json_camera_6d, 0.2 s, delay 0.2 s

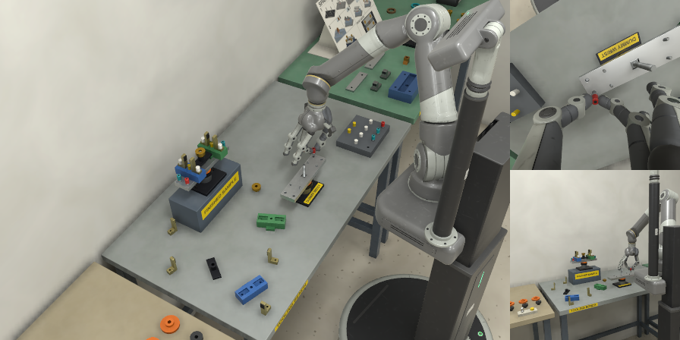R 209 -81 2040, 2 74 67, -88 33 -34, 8, tips 0 -16 175, 30 97 176, 0 15 177, -30 95 176. Base. Camera 1494, -6 -72 -69
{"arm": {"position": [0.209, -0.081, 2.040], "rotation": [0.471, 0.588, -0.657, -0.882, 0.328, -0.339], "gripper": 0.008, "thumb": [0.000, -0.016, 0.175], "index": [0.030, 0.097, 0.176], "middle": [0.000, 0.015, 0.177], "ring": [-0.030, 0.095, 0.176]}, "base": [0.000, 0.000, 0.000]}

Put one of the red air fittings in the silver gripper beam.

{"arm": {"position": [0.209, -0.080, 2.043], "rotation": [0.471, 0.589, -0.656, -0.882, 0.315, -0.350], "gripper": 0.000, "thumb": [0.000, -0.005, 0.171], "index": [0.030, 0.097, 0.176], "middle": [0.000, -0.003, 0.170], "ring": [-0.030, 0.095, 0.176]}, "base": [0.000, 0.000, 0.000]}
